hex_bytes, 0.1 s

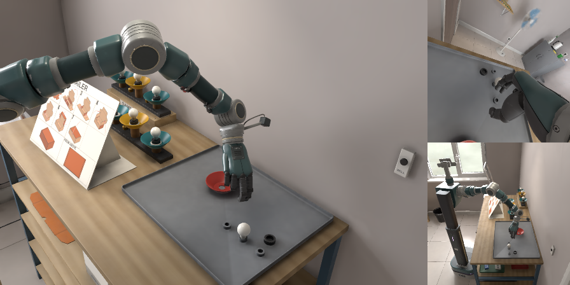R 98 685 876, -1 100 0, 23 0 -97, 44, tips 15 17 124, 24 76 125, 6 76 125, -10 40 66, -21 39 59. Base. Camera 787, 2 52 86, 100 -3 0

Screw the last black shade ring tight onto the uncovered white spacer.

8008008008008008008C78008008008008008008008008008008008008008008006E57B6801
